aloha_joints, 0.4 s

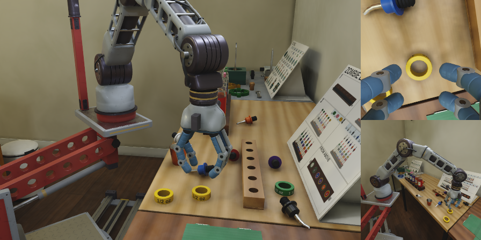R joints 97 44 76 0 59 -37, 222 -667 79, 1 -1 -100, 49 -87 1, 41, tips 18 -29 147, 18 29 147, -18 29 147, -18 -29 146. Torso joints 328. Base. Camera -188 -1155 400, 55 77 -31, 81 -58 -1
[1.702, 0.773, 1.323, 0.009, 1.038, -0.651, 0.33, 0.018, -0.029, 0.147, 0.018, 0.029, 0.147, -0.018, 0.029, 0.147, -0.018, -0.029, 0.146, 0.328, 0.000, 0.000, 0.000]

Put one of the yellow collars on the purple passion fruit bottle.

[1.701, 0.816, 1.352, 0.003, 0.966, -0.648, 0.33, 0.019, -0.029, 0.147, 0.018, 0.029, 0.147, -0.018, 0.029, 0.147, -0.018, -0.029, 0.146, 0.328, 0.000, 0.000, 0.000]
